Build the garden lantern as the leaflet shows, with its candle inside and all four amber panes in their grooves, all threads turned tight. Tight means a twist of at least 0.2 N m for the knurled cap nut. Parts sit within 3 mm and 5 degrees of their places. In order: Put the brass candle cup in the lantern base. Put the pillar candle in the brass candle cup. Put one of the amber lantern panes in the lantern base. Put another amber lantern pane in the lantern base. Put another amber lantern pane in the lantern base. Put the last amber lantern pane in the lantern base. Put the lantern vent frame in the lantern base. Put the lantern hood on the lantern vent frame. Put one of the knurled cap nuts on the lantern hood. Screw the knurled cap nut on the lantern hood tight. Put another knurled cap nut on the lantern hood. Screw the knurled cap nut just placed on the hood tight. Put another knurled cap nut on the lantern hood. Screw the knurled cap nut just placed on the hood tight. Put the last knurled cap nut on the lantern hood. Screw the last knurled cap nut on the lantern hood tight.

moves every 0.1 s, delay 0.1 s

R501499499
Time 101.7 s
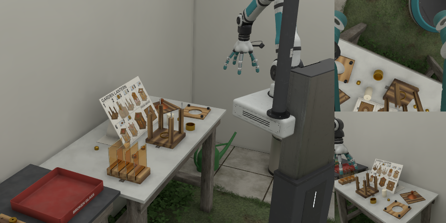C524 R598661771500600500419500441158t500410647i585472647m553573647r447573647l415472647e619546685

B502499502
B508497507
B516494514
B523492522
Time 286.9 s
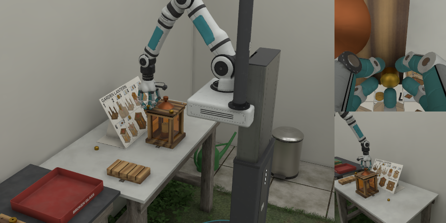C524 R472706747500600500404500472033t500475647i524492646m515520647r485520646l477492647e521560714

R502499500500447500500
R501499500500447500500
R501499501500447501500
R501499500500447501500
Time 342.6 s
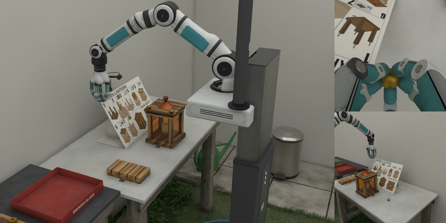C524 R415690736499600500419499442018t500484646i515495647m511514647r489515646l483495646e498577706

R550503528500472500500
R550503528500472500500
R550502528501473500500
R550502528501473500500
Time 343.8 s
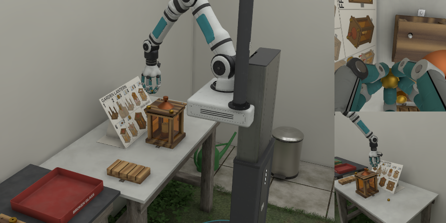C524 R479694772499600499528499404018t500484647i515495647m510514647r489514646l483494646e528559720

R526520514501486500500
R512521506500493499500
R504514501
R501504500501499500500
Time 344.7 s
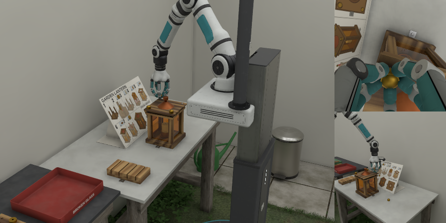C524 R488703777500600500546500411018t500484647i515495647m510514647r489514646l483494646e530562727

R500500499
R500502499
R500504499
R501505500
R501505500i484502491r509488492l514507492
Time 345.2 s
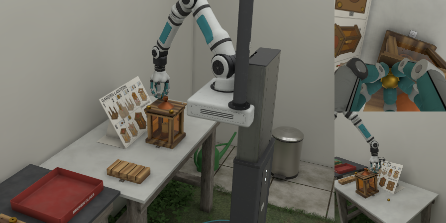C524 R488704777500600500546500411018t500484647i515495647m510514647r489514646l483494646e529563727

R501504500
hold
R501499499
hold
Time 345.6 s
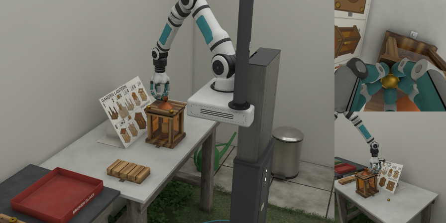C524 R488706777500600500546500411018t500484647i515495647m510514647r489515646l482495647e528563728

hold
Rl515506491
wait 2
R501499499500522500500
R501499499500545500500
R500499499500553500500
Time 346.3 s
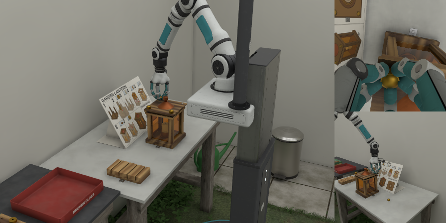C524 R488706777500600500525500403018t500484647i515495647m511513647r489515646l483495646e528563728

R500499500500553500500
R500499500500553500500
R500499500500553500500
R500499500500553500500i484504491m487489491r508487492l515504492
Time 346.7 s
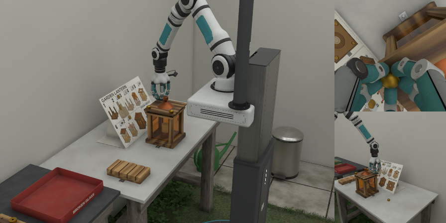C524 R488706777500600500448500414018t500484647i515495647m511513647r490515646l483495646e528563728

R500499500500553501500
R500499500500553501500
R500499501500554500500
R500499501500554500500
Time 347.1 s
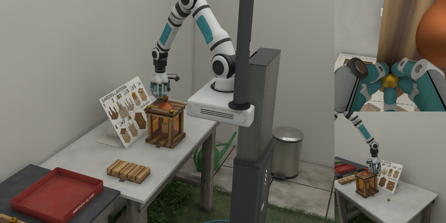C524 R488706777500600500403500477018t500484647i516495647m510514647r489514646l483494646e528563728

R500499501500553500500
R500499501500553500500
R500499501500553500500
R501499501501553500500
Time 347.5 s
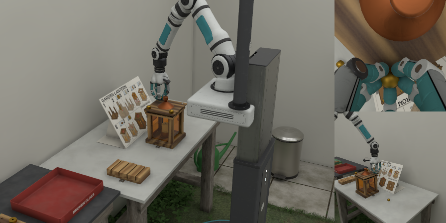C524 R488706777500600499416501554018t500483647i516495647m510514646r489514646l483494646e528564728

R501499501501553500500m488489491r508488492l515506491
R501499501500553501500
R501499501500553501500
R501499501500554500500
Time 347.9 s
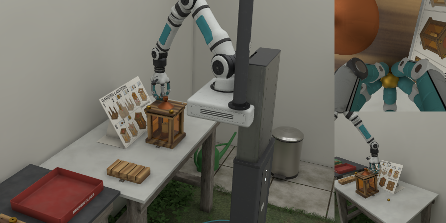C524 R487706777500600500479500598018t500484647i516495647m510514646r489514646l483494646e528564728

R501499501500554500500
R502499500500553500500
R502499500500553500500
R502499500500553500500
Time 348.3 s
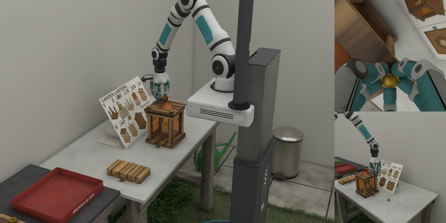C524 R487706777500600500556500583018t500484647i515495647m510514646r489514646l483494646e528564728

R502499500500553500500
R502499500500553500500
R501499499500553500500
R501499499500553500500
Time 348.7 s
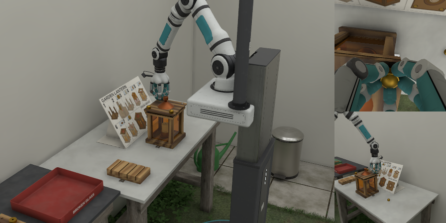C524 R487706777499600500598501518018t500484647i515495647m510514646r489514646l483494646e528563728

R501499499500553499500
R501499499500553499500
R501499499500540500500
R501499499500518500500
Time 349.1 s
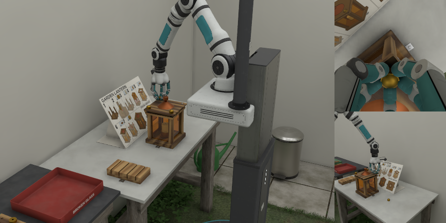C524 R488706777500600500583500444018t500484647i515495647m510514646r489514646l483494646e528564728

R501499499500504500500
hold
Rt500510495i485503492m489489492r508488493l514506492
Rt500505497i492501496m495495496r504494496l507503496
R501499499500499500500t500499500i499500500m499500500r501500500l501500500
R501499499500498500500i501500500m500501500r500501500l499500500
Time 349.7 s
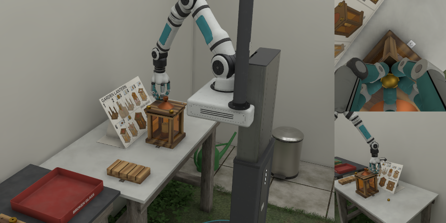C524 R488706777500600500578500438019t500483647i516495647m510514647r489514646l482494647e528563728

R500499499500498500500m500501500r500501500
R500499499500485500500t500500499i500500499m500501499r499501499l499500499
R501499499500465500500t500499499i501499499m500501499l499500499
R501499500500451500500t500494499i505497499m503504499r497504499l495499499
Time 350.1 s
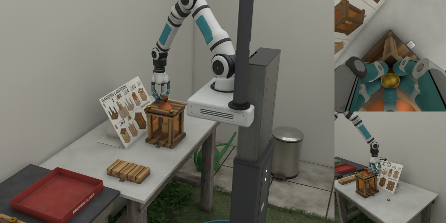C524 R488706777500600500584500446022t500482647i518495647m512515647r488516647l481493647e528563728

R501499500500447500500t500494500i505497499m503504500r497504500l496499500
R501499500500447501500i504498500l497499501
R501499499500447501500t500499500i501500500m501501501r500501501l500500501
R501499500500447500500
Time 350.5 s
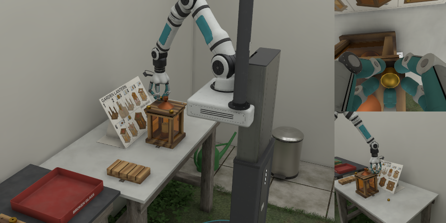C524 R488706777500600500598500519032t500476646i522492646m514519646r485519646l477493646e528563728

R501499500500447500500t500501500
R501499500500447500500
R501499499500447500500
R501499499500447500500
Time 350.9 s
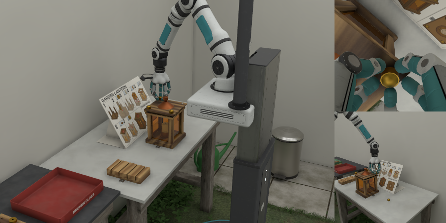C524 R488706777500600500555500583032t500476646i522493646m514519647r486519647l478493647e528563728

R501499500500447500500
R501499500500447500500
R501499500500447500500
R501500499500447500500
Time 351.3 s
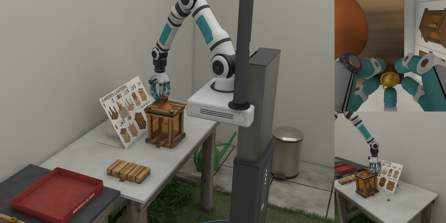C524 R488706777500600500479500598031t500477646i522493646m514519647r486519647l478493647e528563728

R501499500500447500500
R500499500500447500500
R500499500500447500500
R501499499500447500500
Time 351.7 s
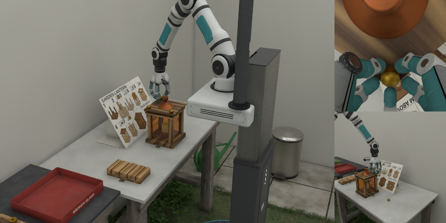C524 R488706777500600500416500554031t500477646i522493646m514519647r486519647l478493647e528563728

R501499499500447500500
R501499499500447500500
R501499500500447500500
R501499500500447500500
